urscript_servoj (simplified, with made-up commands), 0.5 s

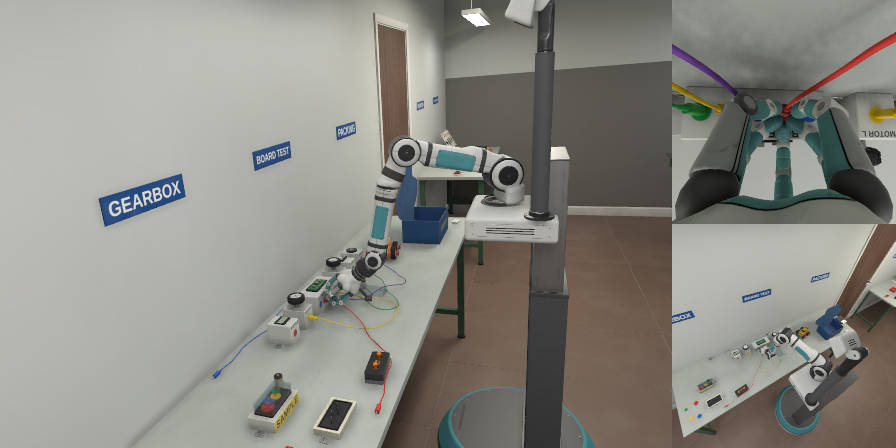R joints -22 67 101 22 -37 -42, 678 188 48, 75 6 -66, 48 64 60, 10, tips 0 -17 145, 19 1 145, 7 8 142, -8 9 143, -7 -5 141. Torso joints 833. Base. Camera -28 1761 843, 37 -89 -28, -93 -36 -8
servoj([-0.3809, 1.1647, 1.7671, 0.3760, -0.6520, -0.7415])
rq_move(238)
set_thumb([0.000, -0.017, 0.145])
set_index([0.019, 0.001, 0.145])
set_middle([0.007, 0.008, 0.142])
set_ring([-0.008, 0.009, 0.143])
set_little([-0.007, -0.005, 0.141])
set_torso([0.833])
set_base([0.000, 0.000, 0.0000])

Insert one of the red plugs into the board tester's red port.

servoj([-0.4103, 1.1514, 1.7614, 0.5315, -0.5860, -0.7826])
rq_move(209)
set_thumb([0.000, -0.023, 0.146])
set_index([0.022, -0.005, 0.146])
set_middle([0.013, 0.018, 0.145])
set_ring([-0.014, 0.018, 0.145])
set_little([-0.021, -0.007, 0.145])
set_base([0.000, 0.000, 0.0001])
